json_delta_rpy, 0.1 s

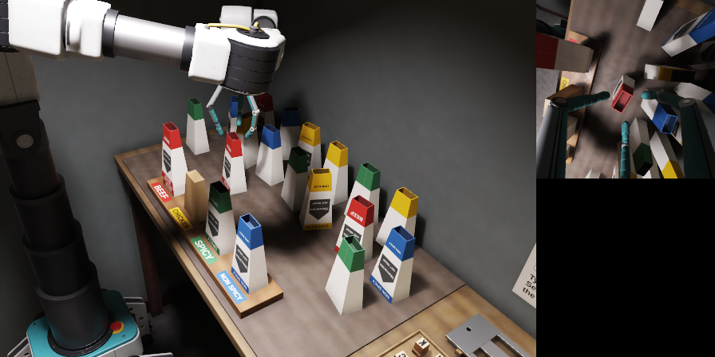R 513 -72 994, 0 0 -100, 98 -20 0, 69, tips 0 -41 199, 35 20 199, -35 20 199. Base. Camera -37 -1039 1616, 46 67 -58, 84 -55 3

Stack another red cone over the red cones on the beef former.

{"arm": {"position": {"x": 0.2, "y": 0.2, "z": -14.0}, "grip": 0.38, "thumb": {"thumb_x": 0.0, "thumb_y": 3.2, "thumb_z": -0.4}, "index": {"index_x": -2.3, "index_y": -1.1, "index_z": 0.0}, "middle": {"middle_x": 2.4, "middle_y": -1.1, "middle_z": 0.0}}}
